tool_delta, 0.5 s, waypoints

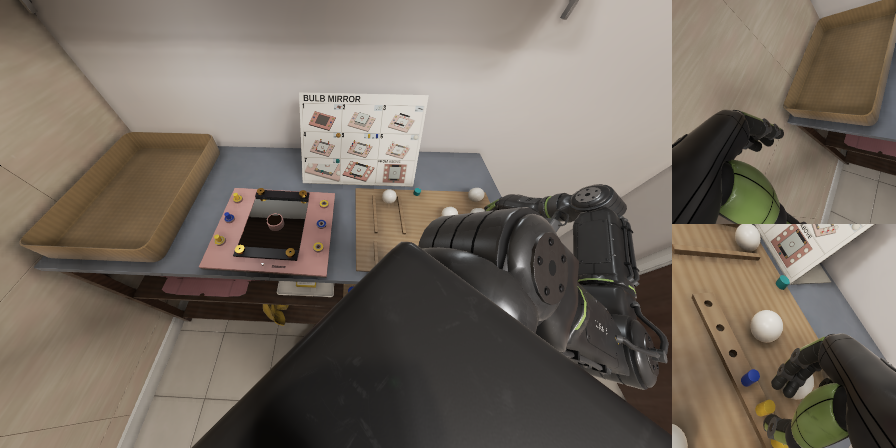R 474 554 382, 0 100 0, -52 0 86, 24, tips 15 27 125, 23 67 125, 7 66 125, -10 40 66, -22 39 59. L -489 169 41, 0 100 0, 70 0 -72, 96, tips 15 12 123, 21 -106 124, 4 -106 125, -13 -107 122, -28 -104 102. Base. Head -44 55. Camera 620, 0 82 57, 100 0 0

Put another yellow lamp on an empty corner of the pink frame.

R498501523500500500489t500507500i500495500m500495500r500501499l501500499 L500500500500500500500 B500500500 E501500
